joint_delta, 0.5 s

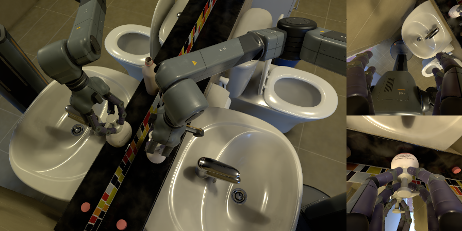R joints 15 66 -4 102 -125 92 133, 606 -474 130, 28 -19 -94, 53 85 -2, 9, tips 22 -12 176, 22 16 178, -22 19 176, -22 -17 177. L joints 161 22 -102 105 156 -93 166, 364 -49 524, 0 0 -100, 0 -100 0, 151, tips 22 88 176, 22 -88 176, -22 -88 176, -22 88 176. Torso joints 812. Camera 647 -156 856, -14 -46 -88, -93 37 -4

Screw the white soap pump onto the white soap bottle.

R501488488480504503492491t499502499i500494498m500493499r500508499 L497494500493499499499500 T499
